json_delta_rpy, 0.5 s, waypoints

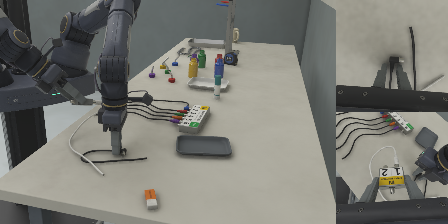R 466 36 125, 21 66 -72, 95 3 30, 54. L 608 89 16, 0 0 -100, 80 -60 0, 20. Camera 1427 -300 483, -77 52 -37, 56 83 2

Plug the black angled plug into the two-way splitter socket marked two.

{"right": {"position": {"x": 0.0, "y": 0.0, "z": 0.2}, "rotation": {"roll": 0.1, "pitch": 0.0, "yaw": 0.0}, "grip": 0.40}, "left": {"position": {"x": 0.0, "y": 0.5, "z": -4.0}, "rotation": {"roll": 0.0, "pitch": 0.0, "yaw": 0.1}, "grip": 0.00}}
